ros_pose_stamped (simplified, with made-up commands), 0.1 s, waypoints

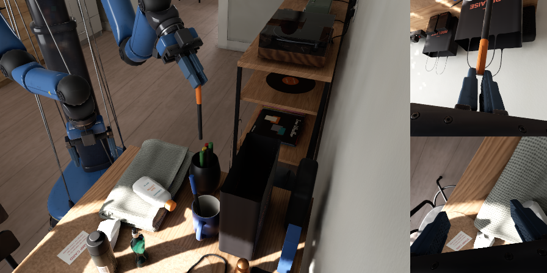R 571 48 148, 0 0 -100, 0 100 0, 94. L 699 330 400, 73 21 -65, -26 96 1, 10. Camera 1312 104 762, -72 28 -63, 37 93 -1
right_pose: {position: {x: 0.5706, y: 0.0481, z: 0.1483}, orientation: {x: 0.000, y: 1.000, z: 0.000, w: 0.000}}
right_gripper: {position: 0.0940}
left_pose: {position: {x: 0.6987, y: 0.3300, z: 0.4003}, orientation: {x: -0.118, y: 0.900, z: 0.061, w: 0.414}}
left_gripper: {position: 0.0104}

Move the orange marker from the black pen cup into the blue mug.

right_pose: {position: {x: 0.5716, y: 0.0475, z: 0.1484}, orientation: {x: 0.000, y: 1.000, z: 0.000, w: 0.000}}
left_pose: {position: {x: 0.7842, y: 0.2938, z: 0.3740}, orientation: {x: -0.066, y: 0.909, z: 0.067, w: 0.405}}
left_gripper: {position: 0.0005}
